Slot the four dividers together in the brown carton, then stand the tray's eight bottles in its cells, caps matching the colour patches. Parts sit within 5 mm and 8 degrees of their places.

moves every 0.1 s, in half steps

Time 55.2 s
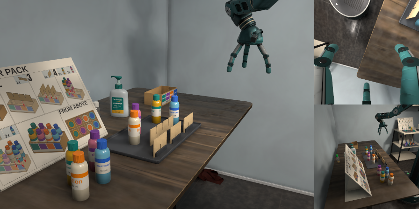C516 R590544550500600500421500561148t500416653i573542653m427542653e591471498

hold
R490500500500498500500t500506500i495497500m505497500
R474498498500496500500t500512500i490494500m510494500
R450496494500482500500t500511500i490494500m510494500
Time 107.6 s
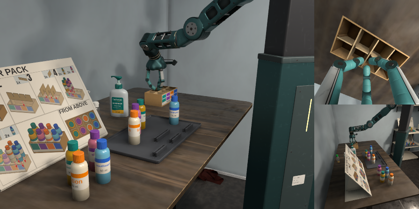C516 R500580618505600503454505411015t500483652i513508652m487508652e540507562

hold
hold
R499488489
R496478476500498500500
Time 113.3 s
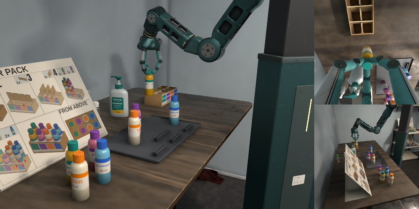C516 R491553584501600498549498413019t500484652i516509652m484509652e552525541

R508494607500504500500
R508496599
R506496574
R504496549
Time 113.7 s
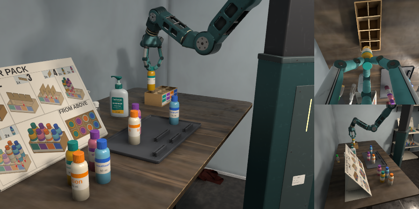C516 R493552602501600497548497412019t500484652i516509652m484509652e550520552

R502498523
hold
hold
hold
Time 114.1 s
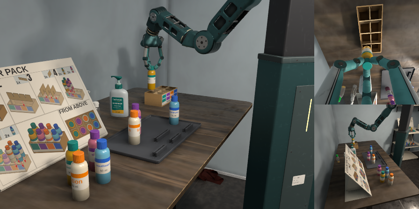C516 R493552605501600498548498412019t500484652i516509652m484509652e550519554

hold
R500510500501500502500
R500520498
R500526498
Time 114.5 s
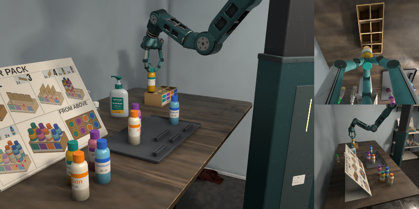C516 R493555605500600498548499412019t500484652i516509652m484509652e551520553

R500528500
R500542500
R500556500
R500552500
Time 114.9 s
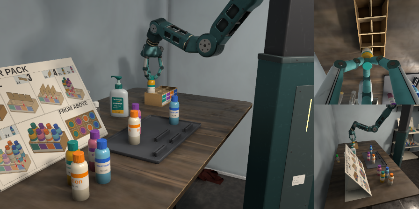C516 R493564605500600498548498412019t500484652i516509652m484509652e552522551

R500540500t500508496i490495495m510494495
R500522500t500503499i497498499m503498499
R500508500t500499500i501500500m499500500
Rt500499500i501501500m499501500
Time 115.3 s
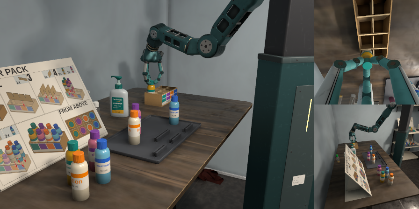C516 R493570605500600499548499412021t500483652i517510652m483510652e553523551

R502500499t500498500i501501500m499501500
Rt500498500i502501500m498501500
Rt500494500i504502500m496502500
R500500500
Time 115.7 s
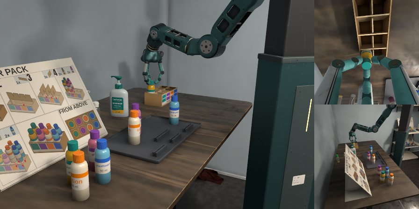C516 R493570605500600499548499412029t500478653i520512652m480512652e553523551

Rt500496500i502501500m498501500
Rt500498500
R500488500
R500472500
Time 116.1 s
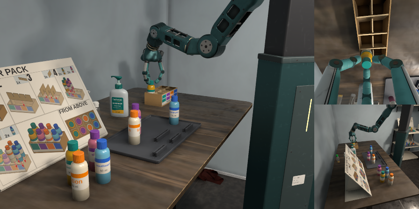C516 R493569605500600499548499412033t500476653i521512652m478512652e553523551

R499462487t500497500i502501500m498501500
R498460467
R495466439500498498500i502501500
R491476413500496498500
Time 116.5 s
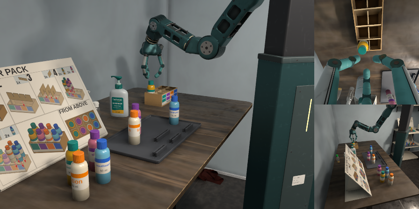C516 R492560595500600499548499413037t500473653i523513652m477513652e553524548

R489488396500494500500
R488496390500494500500
R490500392500494500500
R490500392498492500500
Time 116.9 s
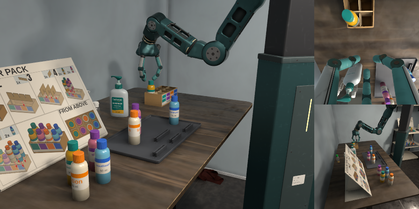C516 R490559572500600500553500415038t500473653i523513652m477514652e555528536

R490500392498492500500
R488500390500494500500
R488500392500494500500
R490500392498492500500
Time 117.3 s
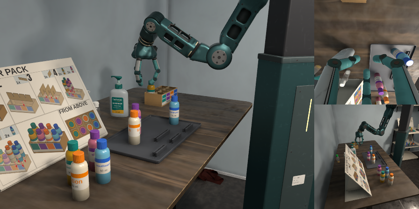C516 R487559548500600500557500418038t500473653i523513652m477514652e556530527

R490500392498492500500
R490500392500494500500
R490500392500494500500
R488500392500492500500
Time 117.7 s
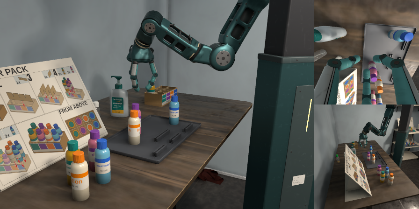C516 R484559524500600501561501421038t500473653i523513652m477514652e555530518

R489500394498492500500
R490500399498494500500
R492500418
R494500441500498500500
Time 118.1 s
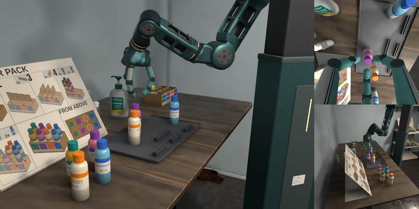C516 R482559504500600501564501423038t500473653i523513652m477514652e552527509

R498500467
hold
hold
R500498502
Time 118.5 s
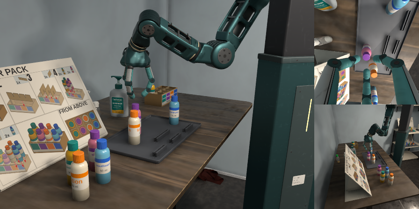C516 R482559501500600501565501424038t500473653i523513652m477514652e551526507

hold
R498502500
R498510500
R500522500
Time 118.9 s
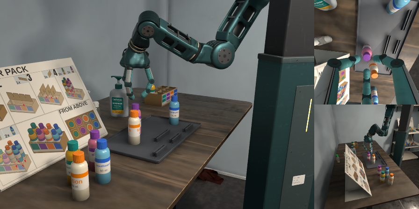C516 R482560501500600500564500424038t500473653i523513652m477514652e551526507

R502536500
R500542500t500504500i497498500m503498500
R500536500t500505500i496498500m504497500
R500524500t500505500i496498500
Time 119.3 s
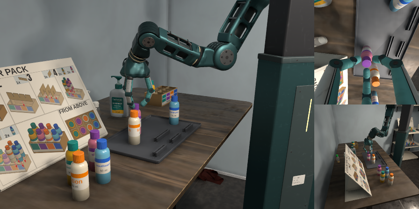C516 R482569501500600500565500424031t500476653i521512652m479512653e553528508

R500512500t500505500i496498500m504497500
R500504500t500505500i496498500m504497500
Rt500505500i496498500m504497500
Rt500505500i496498500m505497500
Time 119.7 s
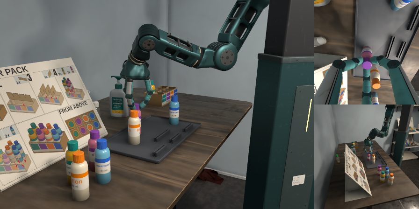C516 R482570501500600500565500424022t500481653i517510653m483510653e554528508

Rt500501499i499499499m502499499
Rt500505497i493496496m507496496
R500498500t500509495i488493493m512493493
R500482502t500511495i486492493m514492493
R499460504
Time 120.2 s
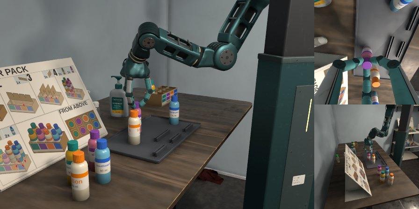C516 R482567501500600500565500424019t500483652i516509652m485509652e554528508

R501434511
R504416524498502500500m513493493
R507414545499506498500
R509422562500512498500
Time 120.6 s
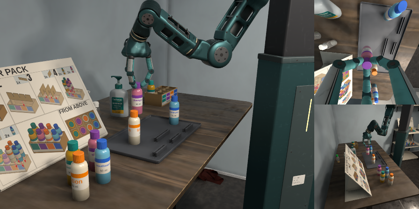C516 R483552506500600500563500422019t500483652i516509652m485509652e550526509

R511434579500516500500
R511446589500516500500
R513460596500516498500
R514470600502518499500
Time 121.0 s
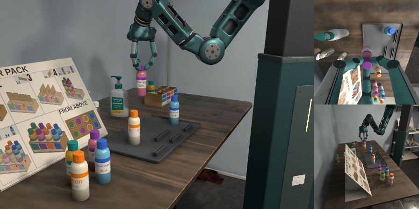C516 R486539528500600499552499414019t500483652i516509652m485509652e545524516

R514478602502518500500
R514482602500516500500
R516488603500516500500
R515492605502518500500
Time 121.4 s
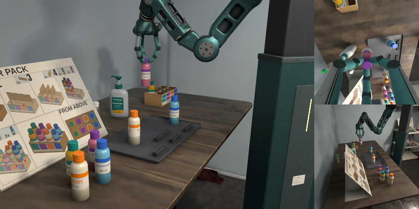C516 R489536551500600499540500408019t500483652i516509652m485509652e544523527

R513494604502518500500
R514496602500518500500
R515498605500518500500
R515500605502516500500
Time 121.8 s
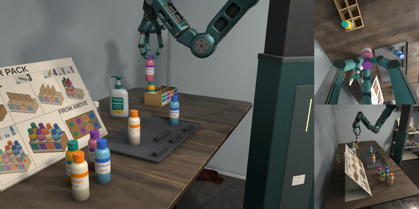C516 R492535574500600499527499404019t500483652i516509652m485509652e544521538

R515500605502516500500
R514500602502518500500
R514498602502518500500
R516498603502516500500
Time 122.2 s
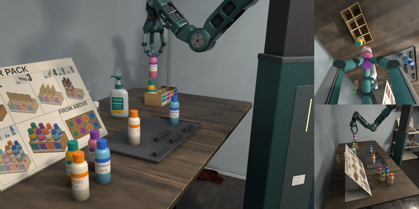C516 R496535597500600500515500401019t500483652i516509652m485509652e544517550

R515502598502514500500
R513506590502512500500
R509512564
R505514536500502500500
